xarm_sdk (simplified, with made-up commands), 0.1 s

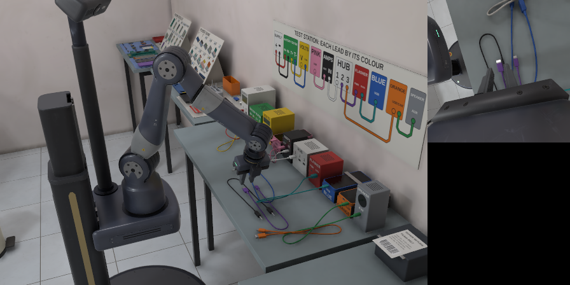R 399 -114 853, -2 42 -91, 100 2 -1, 25. Base. Camera -89 -1303 1638, 27 85 -45, 95 -32 -4
arm.set_servo_cartesian([399.4, -114.5, 853.0, -179.4, -24.8, 90.7])
arm.set_gripper_position(191)
base.move(0.0, 0.0, 0.0)

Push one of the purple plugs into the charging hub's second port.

arm.set_servo_cartesian([398.1, -115.8, 834.6, -179.3, -24.8, 88.7])
base.move(-0.1, 0.0, 0.0)
